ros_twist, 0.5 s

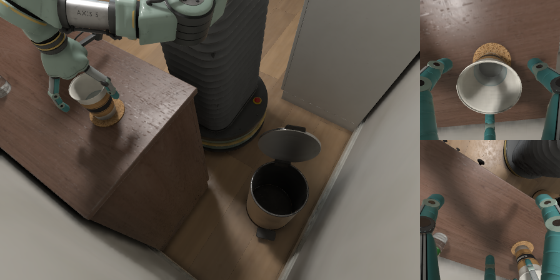R 449 -218 1028, 0 0 -100, 0 100 0, 142, tips 0 -82 147, 71 41 147, -71 41 147. L 592 30 967, -3 -3 -100, -33 94 -2, 124, tips 0 70 147, 60 -35 147, -60 -35 147. Camera 750 545 1480, -35 -31 -88, -56 82 -6

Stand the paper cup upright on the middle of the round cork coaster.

right_twist: {linear: {x: 0.000, y: 0.000, z: 0.000}, angular: {x: 0.00, y: 0.00, z: 0.00}}
right_gripper: {position: 0.142}
right_thumb: {thumb_x: 0.000, thumb_y: 0.000, thumb_z: 0.000}
right_index: {index_x: 0.000, index_y: 0.000, index_z: 0.000}
right_middle: {middle_x: 0.000, middle_y: 0.000, middle_z: 0.000}
left_twist: {linear: {x: 0.001, y: 0.040, z: 0.147}, angular: {x: 0.00, y: 0.00, z: 0.00}}
left_gripper: {position: 0.125}
left_thumb: {thumb_x: 0.000, thumb_y: 0.000, thumb_z: 0.000}
left_index: {index_x: 0.000, index_y: 0.000, index_z: 0.000}
left_middle: {middle_x: 0.000, middle_y: 0.000, middle_z: 0.000}
